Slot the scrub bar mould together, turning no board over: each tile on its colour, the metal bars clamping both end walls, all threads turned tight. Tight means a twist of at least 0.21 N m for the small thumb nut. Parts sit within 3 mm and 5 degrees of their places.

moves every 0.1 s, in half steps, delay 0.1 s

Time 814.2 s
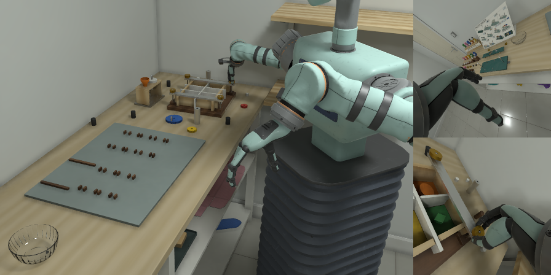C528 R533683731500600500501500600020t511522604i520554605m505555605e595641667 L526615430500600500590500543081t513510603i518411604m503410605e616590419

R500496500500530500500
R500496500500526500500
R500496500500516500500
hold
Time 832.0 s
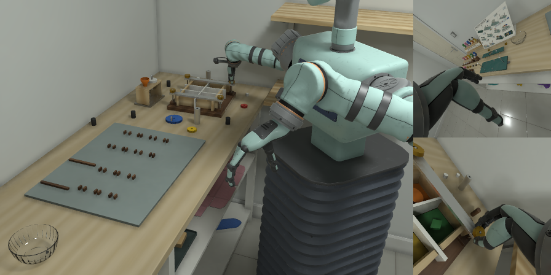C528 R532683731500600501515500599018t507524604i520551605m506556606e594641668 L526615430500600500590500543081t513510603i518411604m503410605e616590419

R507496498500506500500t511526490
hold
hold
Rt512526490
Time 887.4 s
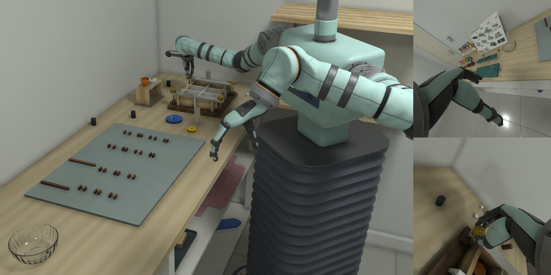C528 R483683747500600500528500596017t509525604i521552605m504558605e543646688 L518615453500600500591500542081t513510603i518411604m503410605e609590442

R508492499500506500500
R508494499500508500500
R507494501500510500500t511526489m499484493
R507494501500510500500
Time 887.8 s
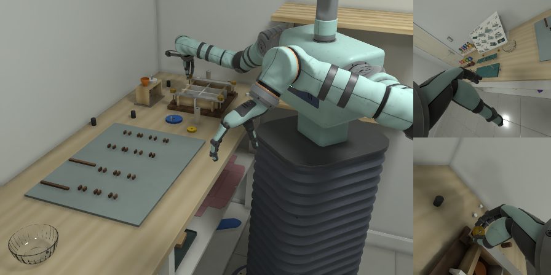C528 R483683747500600500533500595015t517528604i521551605m505559605e541645688 L518615453500600500591500542081t513510603i518411604m503410605e609590442

R507494498500510500500t503524489i497487495m499481492
R507494498500508500500t500523490
R507494498500508500500
R508492496500510500500
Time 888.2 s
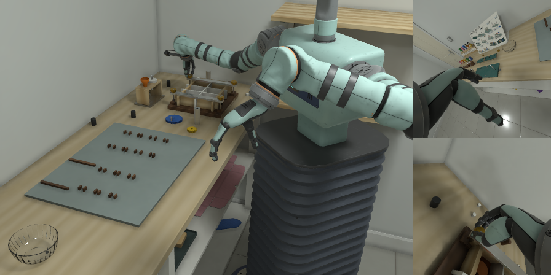C528 R483683747500600500538500592013t518528603i521550604m505558605e539645687 L518615453500600500591500542081t513510603i518411604m503410605e609590442

R507494495500508500500
R505494497t500523490i497490496
R505494497500502500500
hold
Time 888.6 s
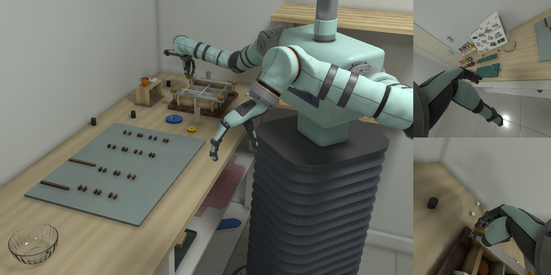C528 R483683747500600500541500591013t517529604i521550604m505559605e538645687 L518615453500600500591500542081t513510603i518411604m503410605e609590442

Rt499523490m500480492
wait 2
R507494495500490500500t499512496i498495498m499489496
R505494494500478500500t501500500i500499500m499500500
R506494492500468500500t500499500i500501500m499501500
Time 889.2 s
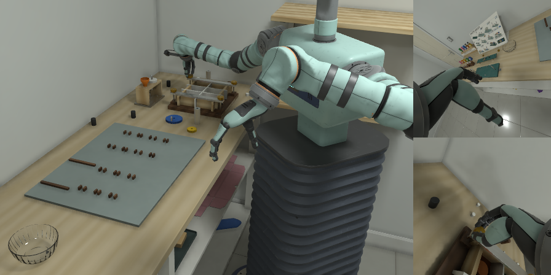C528 R483683747500600501534499594015t517528604i521551605m505560606e541646687 L518615453500600500591500542081t513510603i518411604m503410605e609590442

R506494492500458500500t500498500i500501500m500501500e547496518
R504496495498434499500t499498500i499500499m500501499e569484526
R503496497497416500500t499497500i499500499m500501499
R503496497499440502500t497492500i499505499m500504499
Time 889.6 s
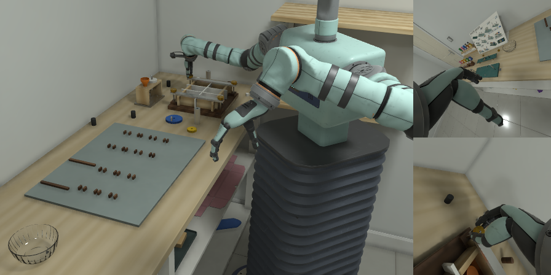C528 R483683746501600500489500599020t517526604i521555605m505562605e554643692 L519615452500600500591500542081t513510603i518411604m503410605e609590442

Rt496491501i499507500m500502500
Rt497494500i499507500m500499500
Rt498498500i499503500m500497500
Rt499500500i500500501m500497500
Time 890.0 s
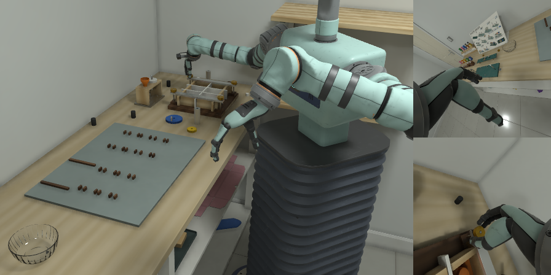C528 R483683746500600500479500598032t514518604i520561605m505563605e557643693 L519615453500600500591500542081t513510603i518411604m503410605e609590442

hold
R504496501
R504498501
hold
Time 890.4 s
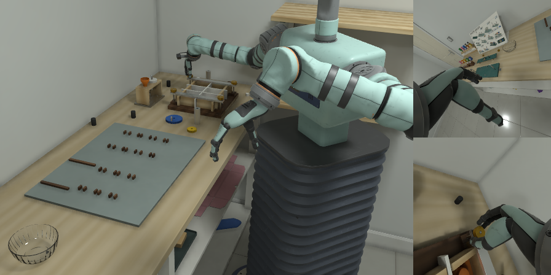C528 R483683746500600500479500598030t513518604i520561606m505561605e557643693 L519615453500600500591500542081t513510603i518411604m503410605e609590442

hold
hold
R501484498t500495500i500505500m500505500
R503472500
R507470501
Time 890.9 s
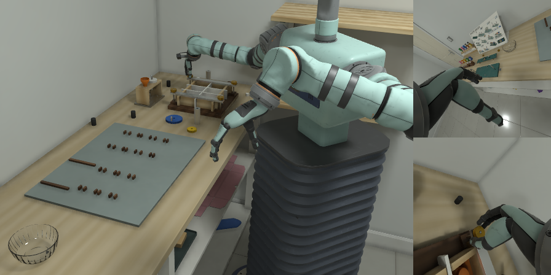C528 R483681746500600500479500598034t513516604i520563606m505563605e557642693 L519615453500600500591500542081t513510603i518411604m503410605e609590442

R512474502
hold
R506494499
R503496500
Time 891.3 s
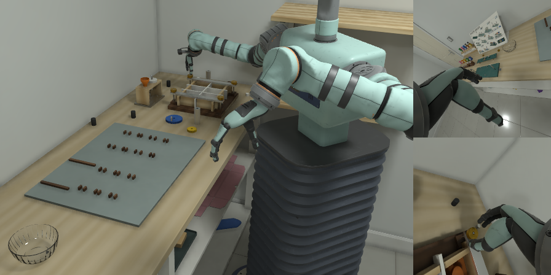C528 R485677746500600500479500598040t513513604i520566606m505566605e558641694 L519615452500600500591500542081t513510603i518411604m503410605e609590442

hold
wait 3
R503510500t500501500i500498500m500498500
R502522501t500508499i499495499m500496499
R502522501t500502500i500497500m500498500
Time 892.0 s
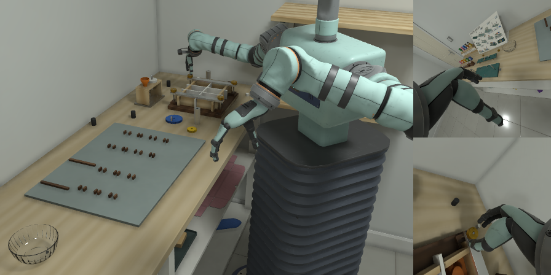C528 R485679746500600500479500598038t513514604i520565606m505565605e558642693 L519615452500600500591500542081t513510603i518411604m503410605e609590442

R502518501t500505500i500496500m500498500
R502508501t501513498i500492499m500493499
Rt500501500i500498500m500499500
R503496500t499497500i500502500m501500500
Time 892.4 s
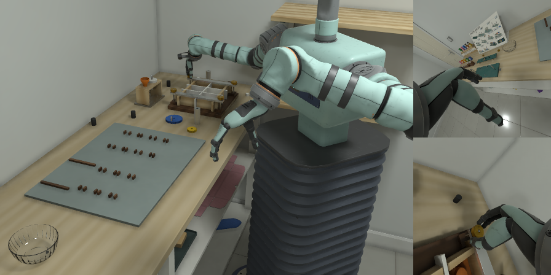C528 R484683747500600500479500598024t513522604i520558605m505560605e558643693 L519615453500600500591500542081t513510603i518411604m503410605e609590442

Rt499494501
Rt499500501i500497500m500498500
Rt500504500i500495500m500496500
R501496498t500506500i500495500m500496500
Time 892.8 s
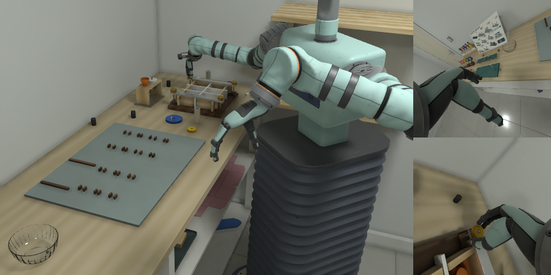C528 R485683747500600500479500598030t513518605i520560605m506561605e558643693 L519615453500600500591500542081t513510603i518411604m503410605e609590442

Rt500506500i500495500m500496500
Rt500499500i500499500m500496500
Rt501504499i499497499m500498500
Rt502515495i499492497m499494497
Rt503525491i498487496m499490495
hold
Ri498488496m500490496
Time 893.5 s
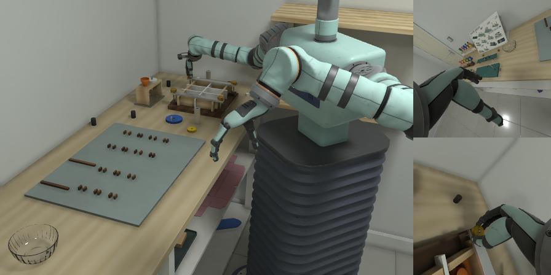C528 R484683747500600500479500598019t513524604i520555605m505556605e558643693 L519615453500600500591500542081t513510603i518411604m503410605e609590442

Rt502523491m500489496
hold
Ri498488496
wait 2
R503496500500514500500t502525490i498487495m500488495
R503496500500528500500
R503496500500534500500i498486496
R503494500500536500500t504526490
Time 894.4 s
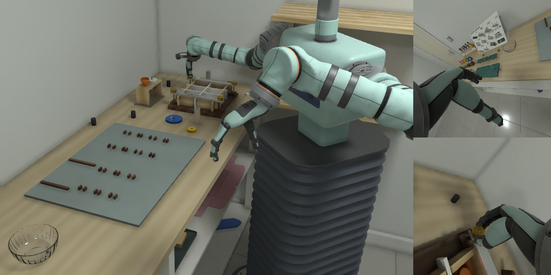C528 R484683747500600500492500600019t511524604i520554605m506556605e553644691 L519615453500600500591500542081t513510603i518411604m503410605e609590442

R504494501500536500500
R504496501500534500500
R506496499500532500500t509526490i498488496m498486495
R507496498501526498500
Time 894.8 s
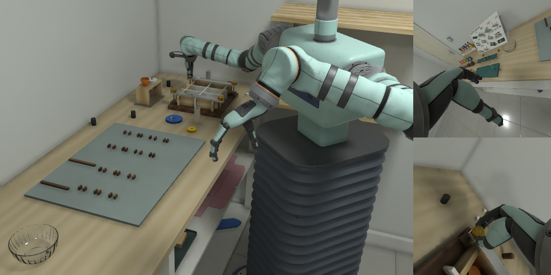C528 R484683747500600500515500599018t507524604i520553605m507557605e547645690 L518615453500600500591500542081t513510603i518411604m503410605e609590442

R507496498501516498500t512526490m498485494
hold
Rt514526490
hold
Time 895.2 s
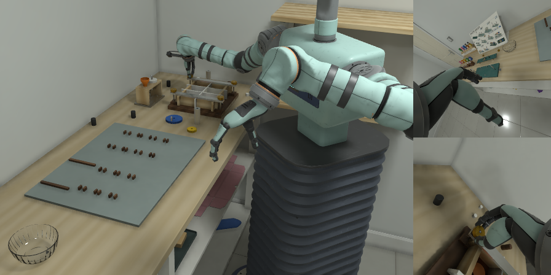C528 R484683747500600500527500596017t506525603i521553605m505557605e544646688 L518615453500600500591500542081t513510603i518411604m503410605e609590442

hold
R507496501
R507496501500504500500t514526489i497488495
R510496500500506500500
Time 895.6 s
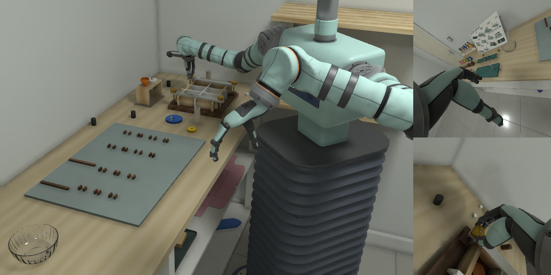C528 R484683747500600500528500596017t507525604i521553605m505557605e543646688 L519615453500600500591500542081t513510603i518411604m503410605e609590442

R510496500500506500500
R507496501500508500500
R507496501500508500500t513527489i496486495
R507496501500508500500
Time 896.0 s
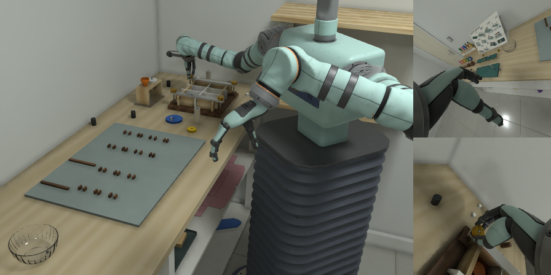C528 R484683747500600500532500595018t510524604i522553605m505556605e542646688 L518615452500600500591500542081t513510603i518411604m503410605e609590442

R507496501500510500500e492494501
R506496502500510500500
R507496501500510500500
R507496501500510500500t513527488
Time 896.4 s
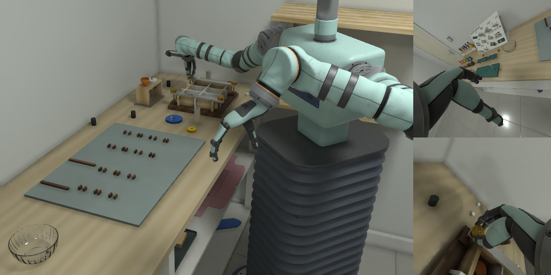C528 R484683747500600500537500593018t510524604i522553605m505556605e541645687 L519615452500600500591500542081t513510603i518411604m503410605e609590442

R504496501500508500500
R506496499500506500500
hold
hold
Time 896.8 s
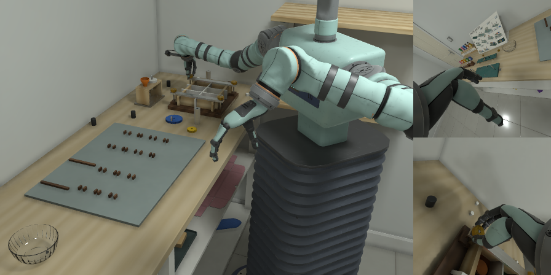C528 R484683747500600500541500591018t511524604i522553605m505556605e539645687 L518615453500600500591500542081t513510603i518411604m503410605e609590442

hold
hold
R504496498500500500500t513527488i495486494
hold
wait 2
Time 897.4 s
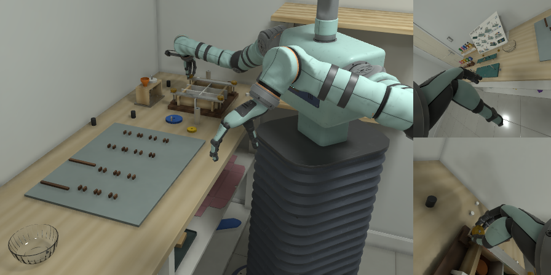C528 R484683747500600500541500591018t513524604i521554605m505556605e540645687 L519615453500600500591500542081t513510603i518411604m503410605e609590442

R506496499500492500500t507517494i498491497m500492497
R506496499500480500500t501503500i500498500m500498500
R506496499500472500500t499499500i500501500m500501500
R506496499500460500500t499499500i500501500m500502500
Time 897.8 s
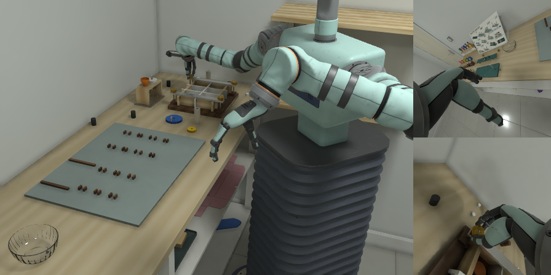C528 R484683747500600501528499596021t514522605i522555605m504557605e544645688 L519615452500600500591500542081t513510603i518411604m503410605e609590442

R503496500499434502500t499499500i499502500m500502500
R503496500499416502500t499498500i500502500m500503500
R504496498500440500500t499495500i499504500m500504500
Rm501502500
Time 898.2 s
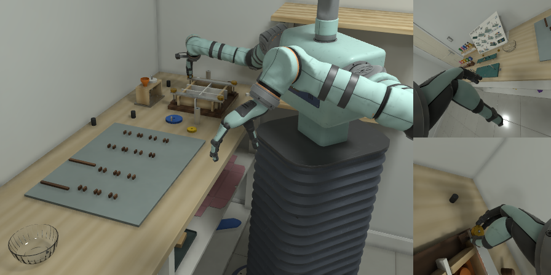C528 R485683747500600500480500598027t513520605i521558605m504560605e557643692 L519615453500600500591500542081t513510603i518411604m503410605e609590442

Rm501500500
R500496500t500499500
Rt500501500
hold
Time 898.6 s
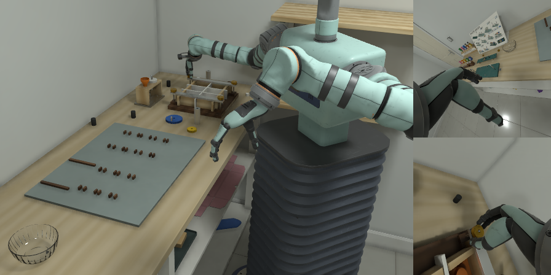C528 R484683747500600500479500598030t513517605i520560605m505560605e558643693 L518615453500600500591500542081t513510603i518411604m503410605e609590442

Rt500506500i500494500m500495500
hold
Rt500505500i500494500m500495500
R500498500t500500499i499499500m500495500
Rt501510497i499494498m500496498
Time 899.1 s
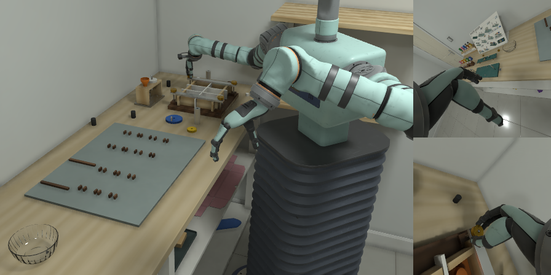C528 R485683747500600500479500598023t513521605i521556606m505557605e558643693 L519615453500600500591500542081t513510603i518411604m503410605e609590442

Rt502521493i498490496m500492496
Rt503525491i498488496m500490495
Rt502520494i499491497m500492497
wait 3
R501496498499514502500
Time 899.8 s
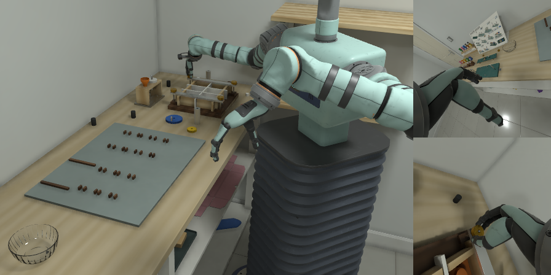C528 R485683747500600500479500598020t512522604i521554605m506555605e557643693 L519615453500600500591500542081t513510603i518411604m503410605e609590442

R501496498499528502500t504522493i498489497m499491497
R500496500500534500500t505524491i497488496m499489495
R500496500501536498500t506527490i497487496m499488495
R503496500501536498500t505524491i498489496m500489495e467502493
